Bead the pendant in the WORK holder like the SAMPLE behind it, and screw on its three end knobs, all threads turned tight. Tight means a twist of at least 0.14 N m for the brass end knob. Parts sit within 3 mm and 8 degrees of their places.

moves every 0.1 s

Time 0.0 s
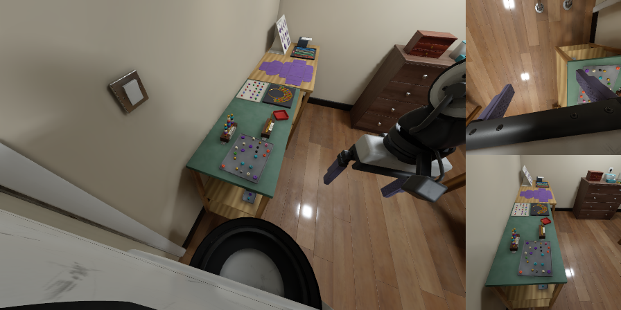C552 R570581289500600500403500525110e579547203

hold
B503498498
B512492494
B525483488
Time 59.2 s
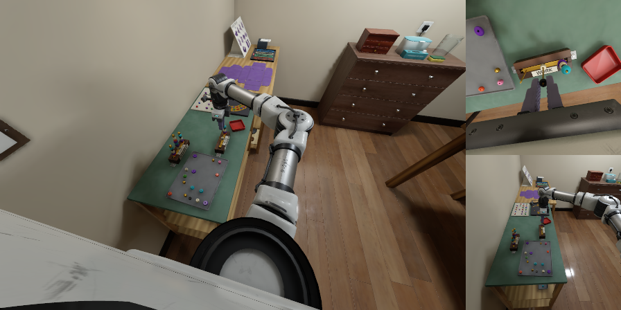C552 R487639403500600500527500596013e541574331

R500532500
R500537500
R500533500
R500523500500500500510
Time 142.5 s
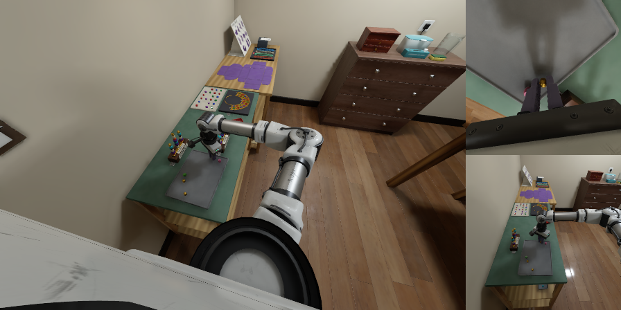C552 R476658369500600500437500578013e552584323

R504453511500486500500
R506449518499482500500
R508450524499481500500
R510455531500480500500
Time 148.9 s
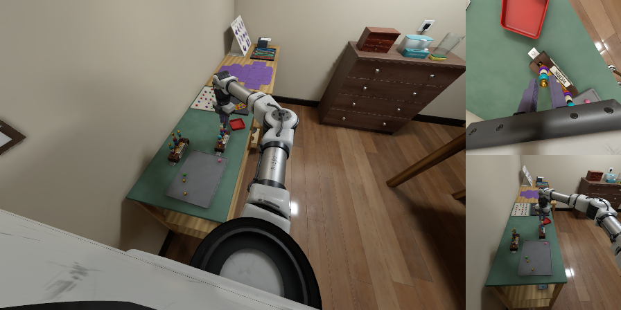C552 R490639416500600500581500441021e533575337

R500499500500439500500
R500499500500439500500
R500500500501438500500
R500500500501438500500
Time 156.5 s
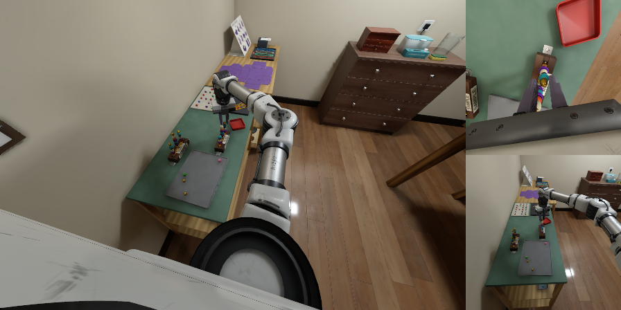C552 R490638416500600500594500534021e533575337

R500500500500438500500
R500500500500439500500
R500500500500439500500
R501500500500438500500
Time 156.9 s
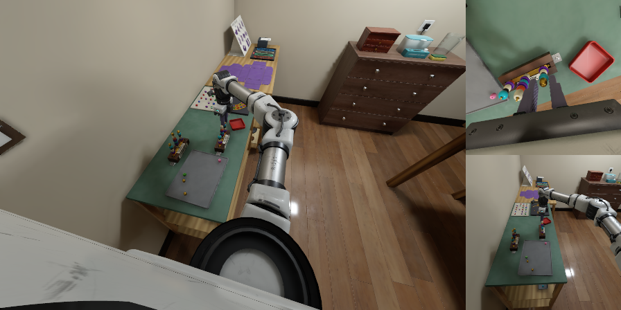C552 R490638416500600500534500594021e533575337

R500500500500438500500
R500500500501438500500
R500500500501438500500
R500500500500439500500
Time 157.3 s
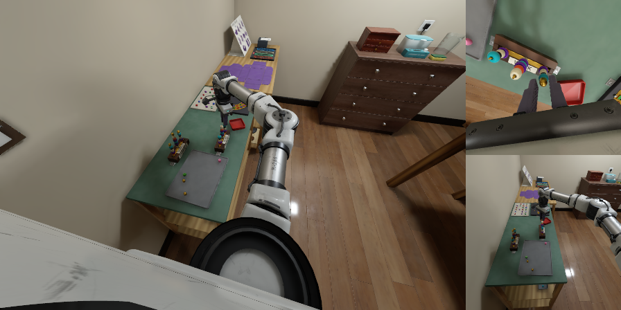C552 R490638416500600500459500591021e533575337

R499500500500439499500
R499500500500438500500
R500500500500438500500
R501500500500438500500
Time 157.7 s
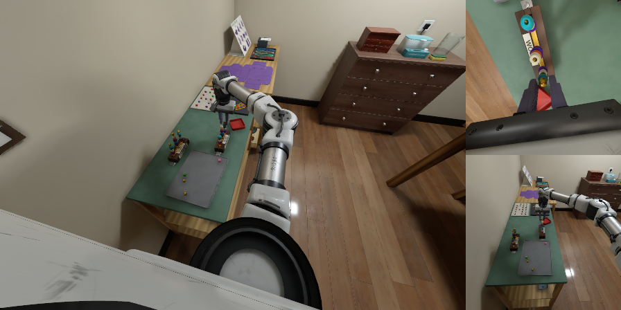C552 R490638416500600500404500527021e533575337

R500500500500442500489
R500500500500463500500
R500500500500485500500
hold
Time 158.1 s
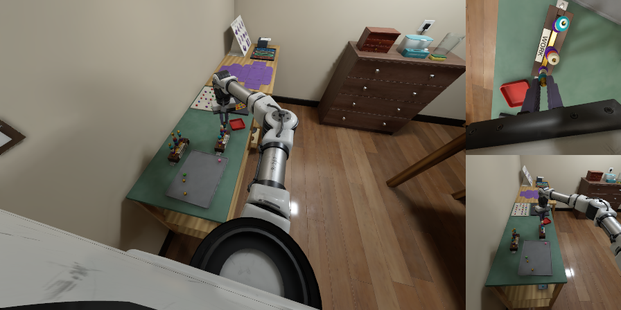C552 R490638416500600500404500472013e533575337

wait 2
R500500500500501500497
R500500500500500500497
R500500500500500500497
R500500500500500500497
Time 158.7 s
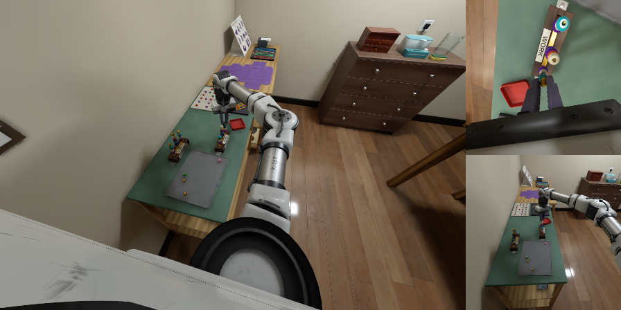C552 R490638416500600500404500472013e533575337

R500500500500500500506
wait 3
R500500500500524500500
R500500500500549500500
R500500500500561500500
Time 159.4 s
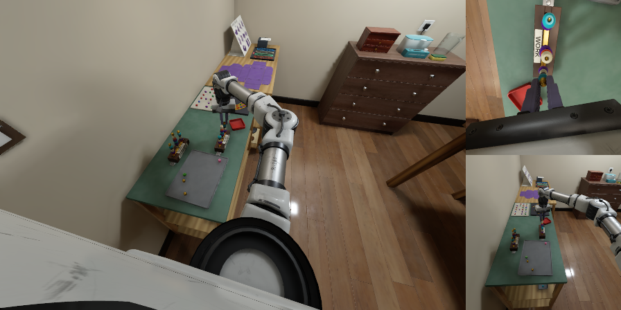C552 R490638416500600500400500505013e533575337

R500500500500561500500e500502501
R500500500500562500500
R500500500500562500500
R500500500500562500500
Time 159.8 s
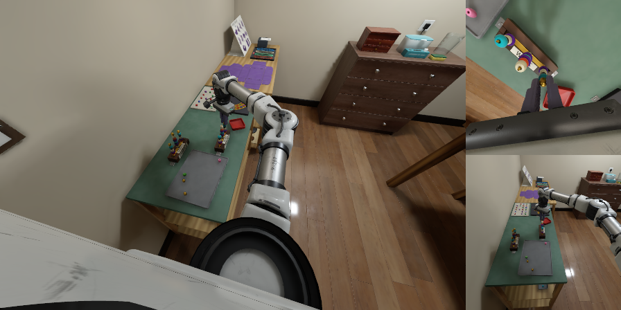C552 R491636412500600500440500580013e533573332

R500500500500562500500
R500500500500562501500
R500500500500561501500
R500500500500561500500
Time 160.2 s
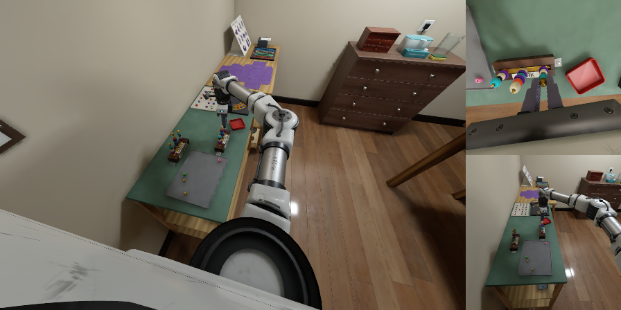C552 R491636412500600500523500597013e533573332

R500500500499562500500
R500500500500562500500
R500500500500562500500e500503501
R500500501500562500500
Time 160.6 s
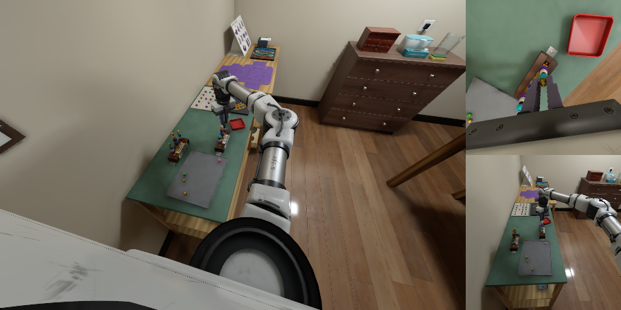C552 R490636412500600500590500544013e533573332

R500500501500562500500
R500500500500561500500
R500500500500561500500
R500500500500562501500
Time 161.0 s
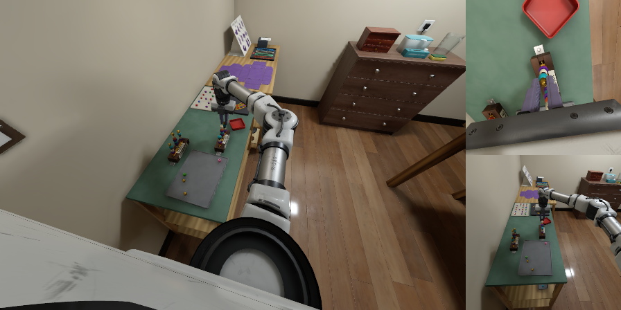C552 R490636412500600500591500460013e533573332

R500500500500562500500
R500500500500562500500
R500500500500562500500
R500500500500562500500
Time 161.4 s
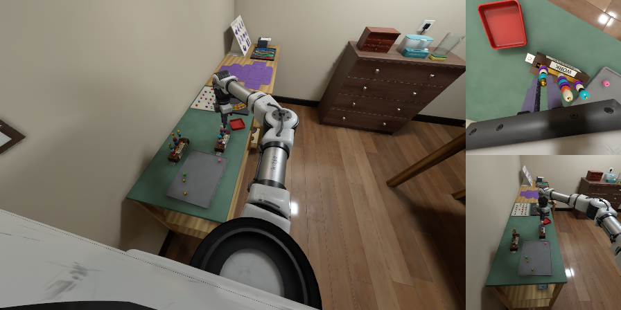C552 R490636412500600500527500404013e533572332

R500500500500561500500
R500500500500561501500
R500500500500558501510
R500500500500538500508
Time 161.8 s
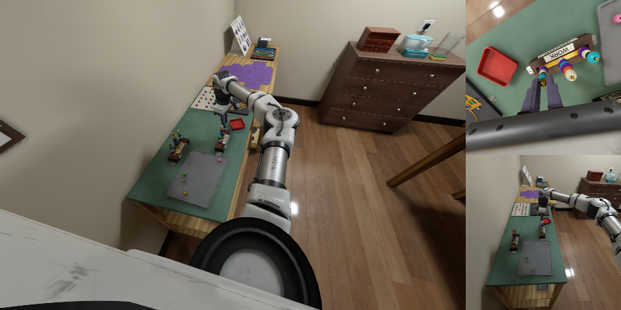C552 R491636412500600501445500417013e533572332

R499500501499515500500
hold
R500500500
hold
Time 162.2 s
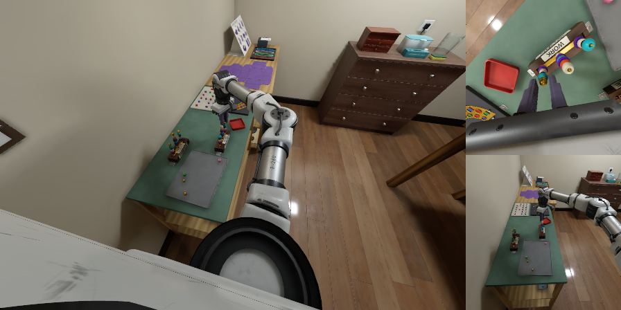C552 R490636412500600500434500425021e532572332

R501500500501496500500
R500500500501476500500
R500500500500453500500
R499500500500441500500
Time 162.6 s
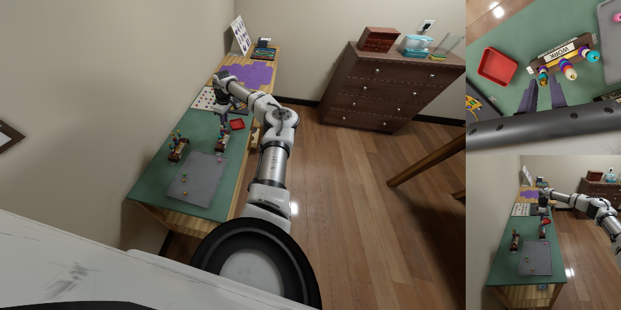C552 R491636412500600500462500407021e533572332

R500501500500439500500
R500500500500438500500
R500500500500438500500
R499500500501438500500
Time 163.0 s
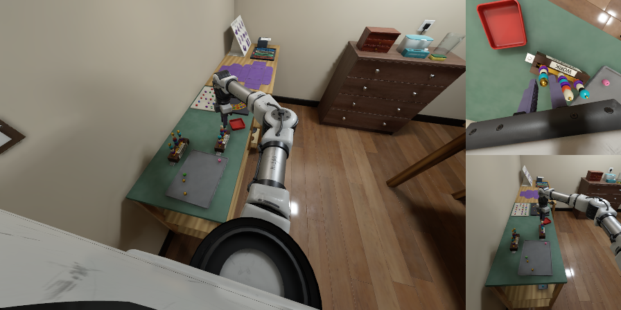C552 R490636412499600500547500412021e532572332

R500500500501439500500
R501500500501439500500
R500500500500438499500
R500500500500438499500
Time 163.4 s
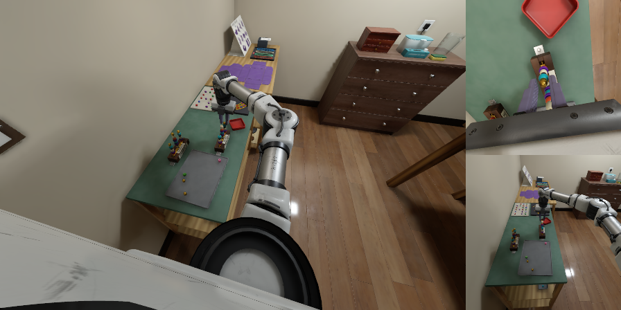C552 R490636412500600500598500479021e533573332

R500500500500438500500
R501500500500438500500
R500500500500438500500
R499500500501439500500
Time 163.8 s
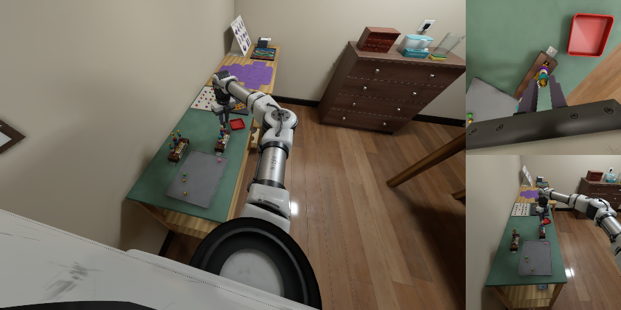C552 R490636412500600499578500562021e532573332

R500500500500439500500
R501500500500438500500
R500500500500438500500
R500500500500438500500
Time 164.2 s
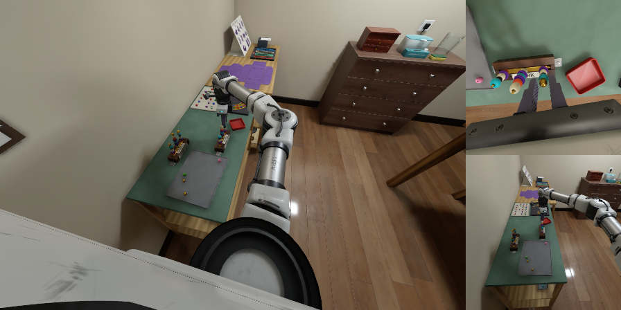C552 R490636412500600500502500600021e533573332

R500500500500438500500
R500500500500439500500
R500500500500439500500
R500500500500438500500
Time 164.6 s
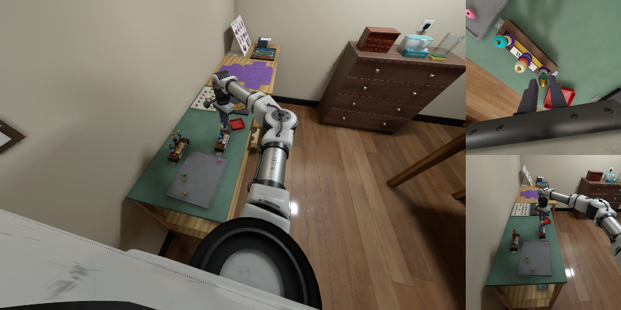C552 R490636412500600500425500566021e532573332

R500500500500438500500
R500500500500438500500
R500500500500442500479
R500500500500463500500
